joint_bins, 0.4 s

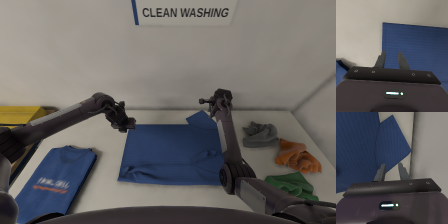R joints 28 0 4 71 10 -84 -104, 647 -266 920, 25 0 -97, 97 -1 25, 35. L joints 62 48 -80 93 -67 -28 126, 533 223 922, 26 -1 -97, -1 -100 0, 35. Torso joints 844. Base. Head 0 50. Camera 139 0 1550, 64 0 -77, 0 -100 0

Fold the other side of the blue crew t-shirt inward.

128 128 128 128 128 128 128 82 128 128 128 128 128 128 128 80 128 139 127 128 128 128
